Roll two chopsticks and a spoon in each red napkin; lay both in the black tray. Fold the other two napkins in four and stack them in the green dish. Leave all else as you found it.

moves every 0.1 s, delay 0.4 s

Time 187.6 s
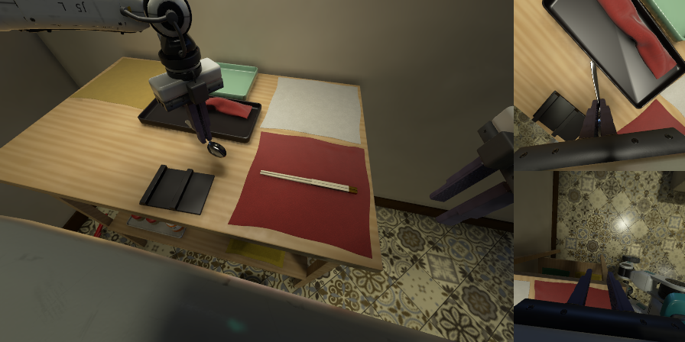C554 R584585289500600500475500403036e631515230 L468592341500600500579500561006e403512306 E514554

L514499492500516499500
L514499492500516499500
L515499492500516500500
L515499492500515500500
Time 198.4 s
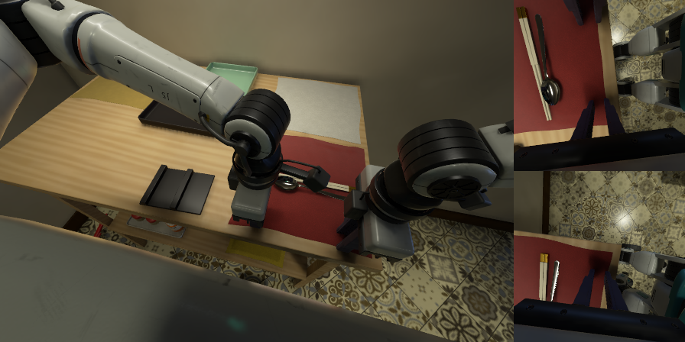C554 R545606281500600501476501403024e613513262 L501606293500600500477500403023e432520318 E514554

hold
R501501503500500500497 L500502503500500500497
L500503503
R501502503500500500497 L500503503500500500497
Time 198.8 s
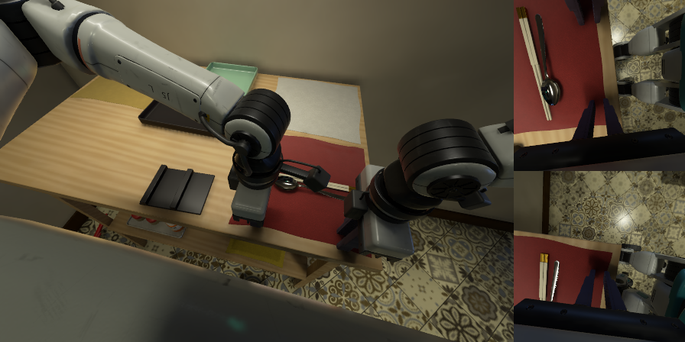C554 R545606281500600500476500403014e614513262 L501606294500600500477500403014e432520318 E514554

R501502503
R501501503500500500497 L500503503501501500497
R501502503 L501503503
L500503503500500500500
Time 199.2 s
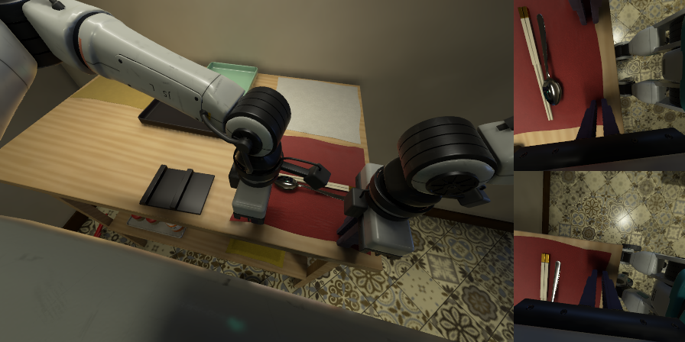C554 R546606282500600500477500403008e614513262 L501606294500600500477500403009e432521318 E514554

R501502502 L500503503500500500495
R501502502
hold
hold
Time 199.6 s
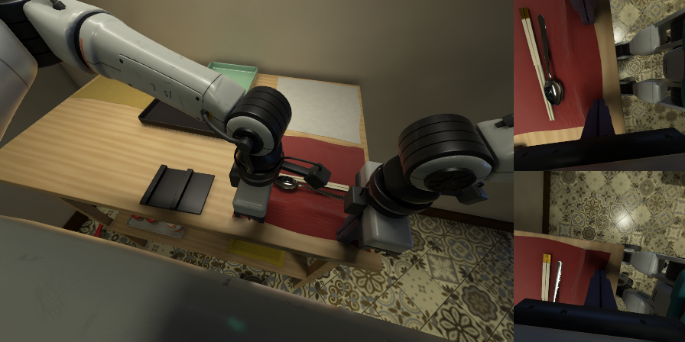C554 R546606283500600500477500403001e614513262 L501606295500600500476500403002e432521318 E514554

hold
R500499502 L500500502500499500500
R501496502500500500537 L500497503500499501538
R501495503 L501496503
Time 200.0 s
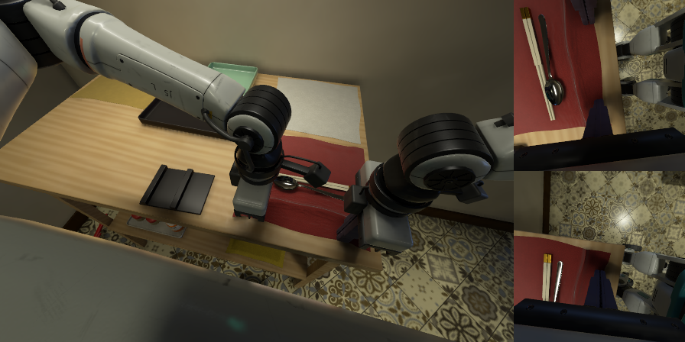C554 R546606283500600500477500403001e614513262 L501606295500600500476500403000e432521318 E514554

R501497504 L501497503500500500500
R501499505 L501499504
R501500504
R500500502
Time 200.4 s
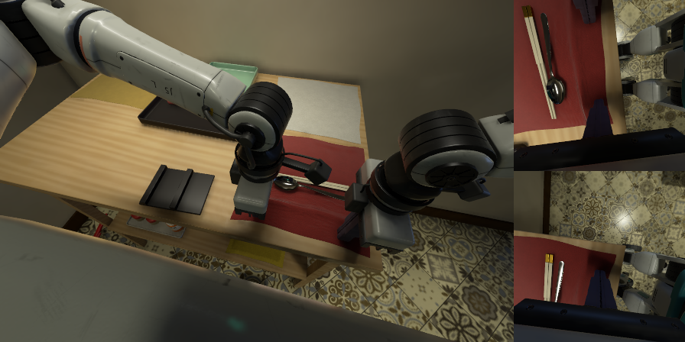C554 R546605283500600500477500403001e614513261 L501605296499600500477500403000e432520318 E514554

hold
hold
hold
R499502496 L499501497
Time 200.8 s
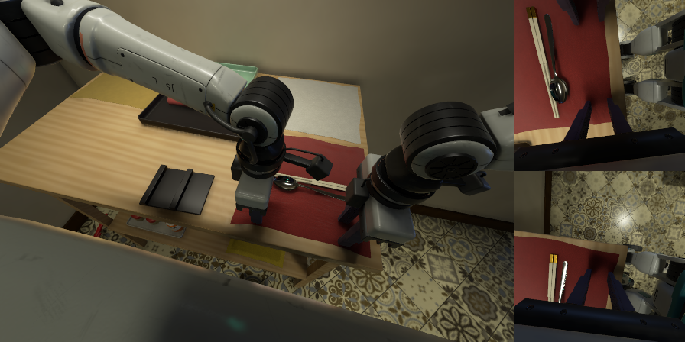C554 R546604285500600500477500403038e614513262 L502605297500600500477500403038e432520318 E514554

R498503492 L498502494
R498503493 L499503495500501499500
L500503498
R500501500 L500501500500500500500
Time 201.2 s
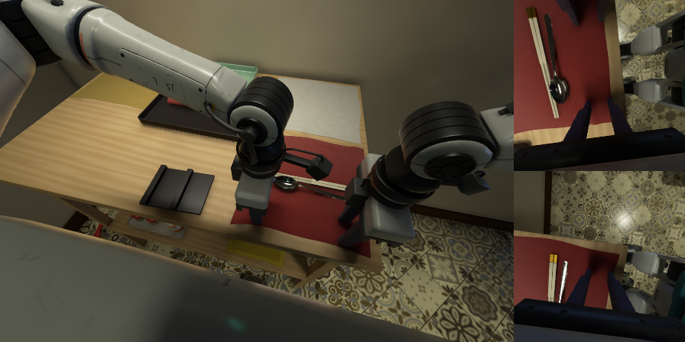C554 R546605285500600500477500403038e614513262 L501605297500600500477500403038e432520318 E514554

R500501500
L500500500
hold
hold
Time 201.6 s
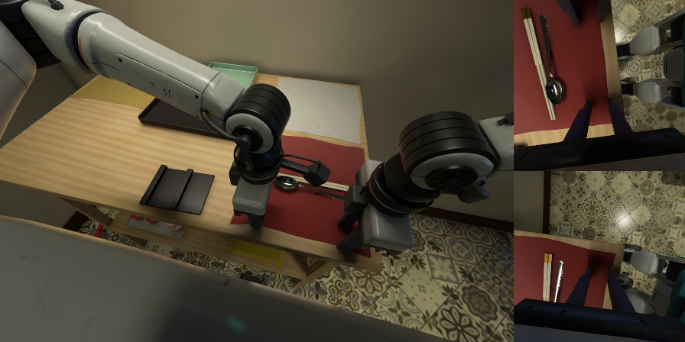C554 R546605283500600500477500403038e614513262 L501606295500600500476500403038e431521318 E514554

R500501500 L500502500
R500502500 L500503500
R500503500 L500504500
R501504500
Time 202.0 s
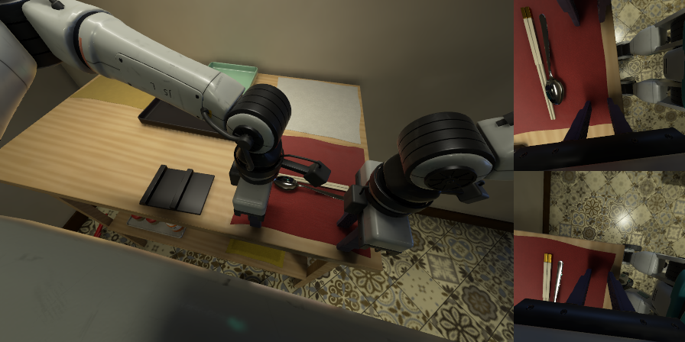C554 R546606283500600500477500403038e614513262 L501606295500600500477500403038e432521318 E514554

hold
hold
R501503500
L500503500
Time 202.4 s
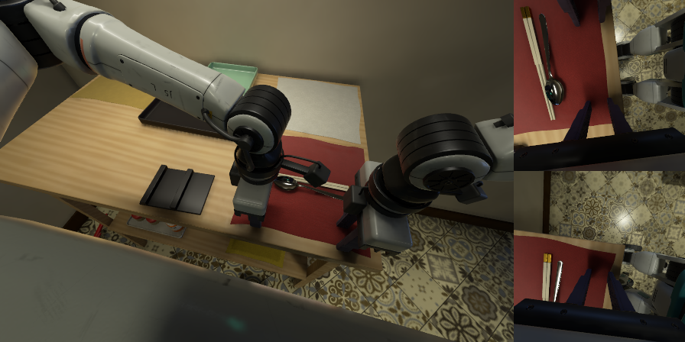C554 R546606283500600500477500403038e614514262 L501606296500600500477500403038e432521318 E514554

hold
hold
R501503500500500500493 L500503500500500500493
R501502501 L500503501
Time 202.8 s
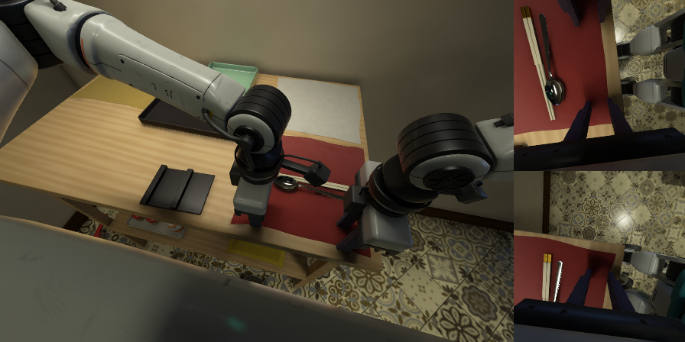C554 R546606283500600500477500403038e614514262 L501606296500600500477500403038e432521318 E514554

R501502502500500500490 L500503502500500500490
R501503503 L501503503
R501503503 L501504503500500500494
R501503503500500499493
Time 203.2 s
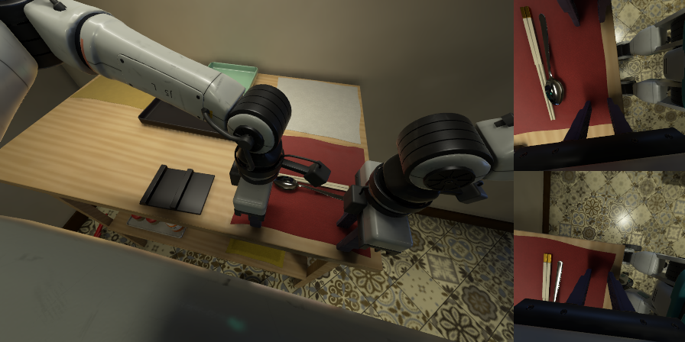C554 R546606283500600500477500403038e614514262 L501606296500600500477500403035e432521318 E514554

R501503503500500500490 L500503502500500500495
R501503503 L500503503
R501503503500500500494 L500504503500500500495
R501502503 L500504503
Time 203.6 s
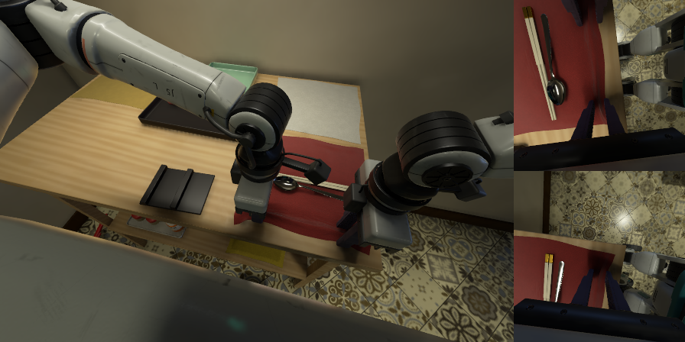C554 R546606284500600500477500403022e613514263 L502606296500600500477500403023e432521318 E514554

R501503503500500500496 L500504503500500500495
L500504504
R501503502500500500497 L500503503500500500497
R501503503 L500504503
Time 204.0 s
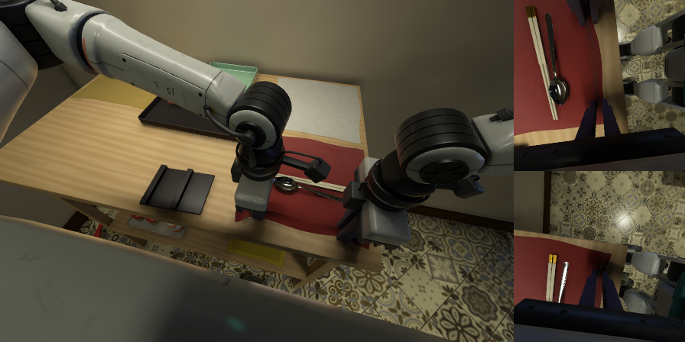C554 R546606285500600500477500403013e613514263 L502606297500600500477500403013e431521318 E514554

R501503503 L500504503
R501503503 L500504504
hold
R501502502
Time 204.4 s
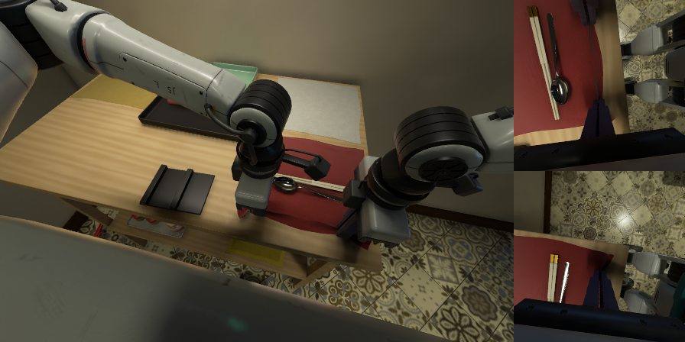C554 R546606285500600500477500403004e613514263 L502606298500600500477500403003e431521318 E514554

hold
hold
hold
R501500501 L500502502
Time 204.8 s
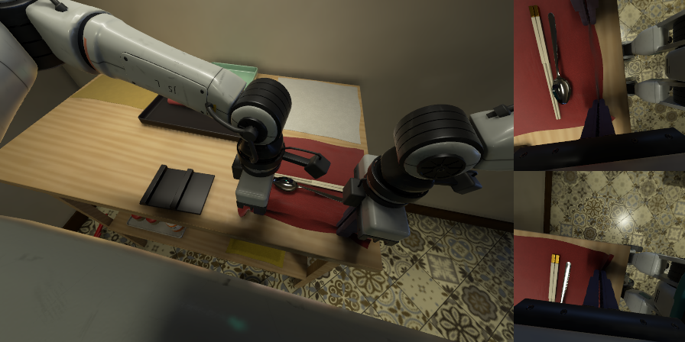C554 R546606286500600500477500403004e613514263 L502606299500600500477500403003e431521318 E514554

R501498503500501500500 L500499502
R501494505501501500495 L500495503501500501500
R501491505 L500491503
R502490506499500501500 L501489504499500501500
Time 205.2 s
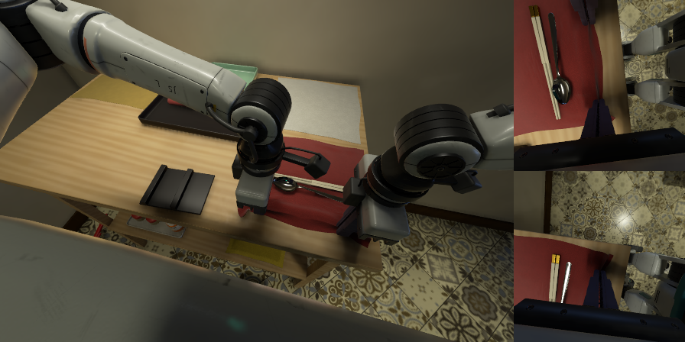C554 R547606286500600500477500403002e613514263 L502606299500600500477500403002e431521318 E514554

R502490507497500501500 L501489505497500501500
R502490508496500501500 L502490507496500501500
R502490507496500501500 L502491507496500501500
R502491508496500501500 L502492508496500501500
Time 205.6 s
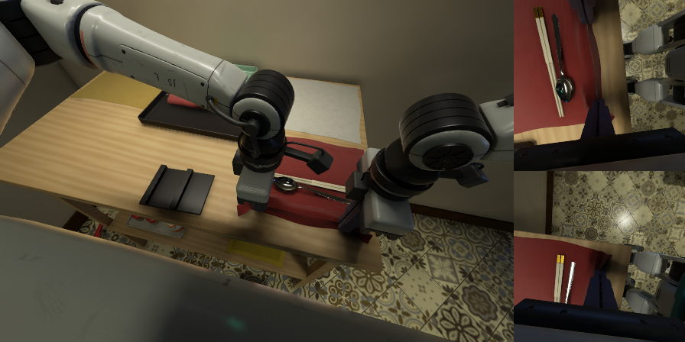C554 R547603288500600500476500403002e614513262 L502603300499600500477500403002e431520318 E514554

R502492509496500501500 L502493508495500501500
R502494509495500501500 L502494509495500501500
R502495510495500501500 L503495510495500501500
R503496511495500501500 L503496511496500501500
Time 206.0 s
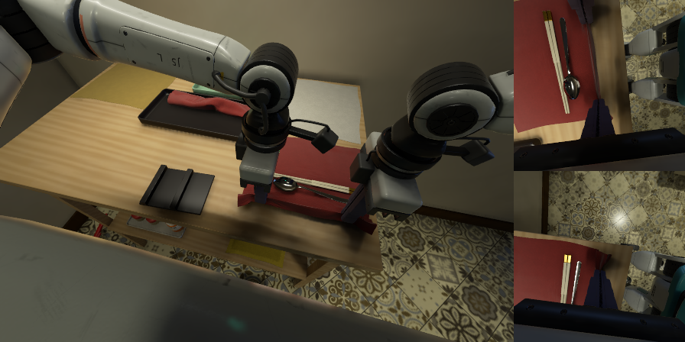C554 R548599291498600495476494403002e614513261 L503599302498600494477494403002e431519318 E514554

R503497511495500501500e494499506 L503497511496500501500
R502498510496500501500 L502498511495500501500
R502499510496500501500 L502500510495500501500
R502501510495500501500 L502502510495500501500
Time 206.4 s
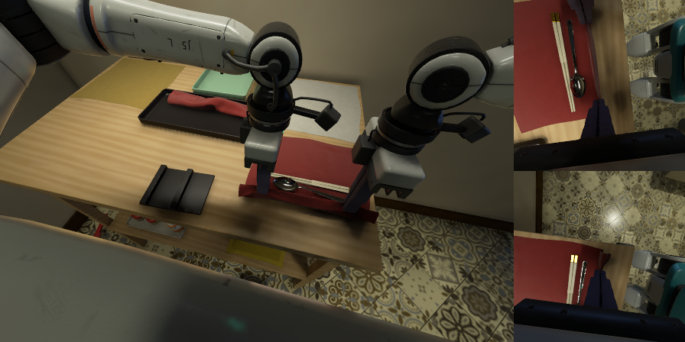C554 R549596296497599486477486404002e612513264 L504596307496599486477485404002e432520318 E514554

R503503511495500501500 L503503510495500501500
R503504511495500501500 L503504511496499501500
R503504510495500501500 L502504510496500502500
R502505510495500501500 L502505510496500502500
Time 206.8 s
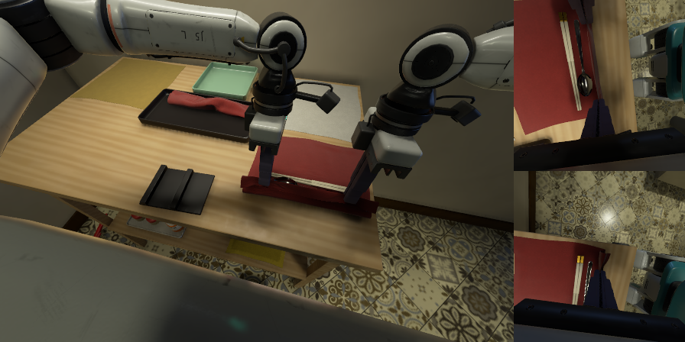C554 R550595301495598479477478405002e609514267 L505596312495597478477478405002e434523319 E514554

R502506510496500501500 L502506510496500501500
R502506510496500501500 L502507509496500501500
R502507509496500501500 L502507509496500501500
R502508509496500501500 L502507509496500501500
